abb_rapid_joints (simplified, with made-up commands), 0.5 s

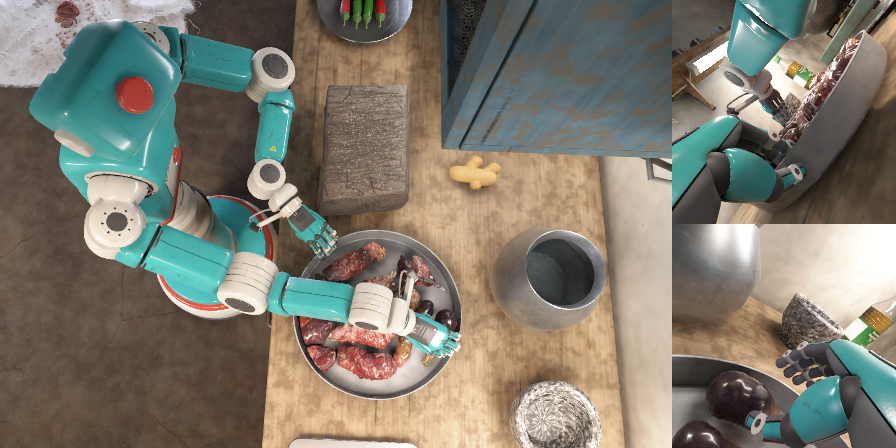R joints 73 18 -7 46 6 -53 32, 580 -271 856, 42 11 -90, 78 -55 30, 39, tips 10 6 82, 14 55 83, 2 55 82, -9 55 80, -19 57 72. L joints 72 13 -89 107 -7 -51 74, 370 -141 826, 47 -44 -77, -53 55 -64, 1, tips 10 -26 81, 16 -37 84, 3 -36 83, -8 -39 80, -18 -40 72. Torso joints 230. Camera 413 -349 1763, -2 27 -96, 100 5 -1
T_ROB_R: MoveAbsJ [73.0,18.1,-7.3,45.7,6.1,-52.7,32.3], v10, fine, tool0;
T_ROB_R: g_MoveTo 39.1;
T_ROB_R: Set_thumb [9.9,6.2,81.7];
T_ROB_R: Set_index [14.4,55.2,82.8];
T_ROB_R: Set_middle [2.2,55.2,82.3];
T_ROB_R: Set_ring [-8.6,55.4,80.0];
T_ROB_R: Set_little [-18.5,57.5,71.9];
T_ROB_L: MoveAbsJ [72.4,13.2,-88.6,107.2,-6.6,-50.7,73.6], v10, fine, tool0;
T_ROB_L: g_MoveTo 0.5;
T_ROB_L: Set_thumb [10.0,-26.0,81.4];
T_ROB_L: Set_index [15.5,-37.2,84.0];
T_ROB_L: Set_middle [2.7,-35.7,83.1];
T_ROB_L: Set_ring [-8.0,-38.9,79.5];
T_ROB_L: Set_little [-18.3,-40.1,72.2];
Set_torso [229.7];

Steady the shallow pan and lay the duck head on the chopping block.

T_ROB_R: MoveAbsJ [71.2,17.6,-7.2,42.6,5.7,-47.9,32.7], v50, fine, tool0;
T_ROB_R: g_MoveTo 38.7;
T_ROB_R: Set_thumb [9.9,6.3,81.7];
T_ROB_R: Set_index [14.3,55.3,82.7];
T_ROB_R: Set_middle [2.2,55.3,82.2];
T_ROB_R: Set_ring [-8.6,55.6,80.0];
T_ROB_R: Set_little [-18.6,57.0,71.8];
T_ROB_L: MoveAbsJ [72.1,13.3,-88.5,107.4,-7.1,-50.9,73.8], v10, fine, tool0;
T_ROB_L: g_MoveTo 0.0;
T_ROB_L: Set_thumb [12.1,-38.1,76.5];
T_ROB_L: Set_index [13.6,-26.8,80.3];
T_ROB_L: Set_middle [3.0,-31.6,81.1];
T_ROB_L: Set_ring [-7.9,-37.3,78.8];
T_ROB_L: Set_little [-20.0,-36.6,71.4];
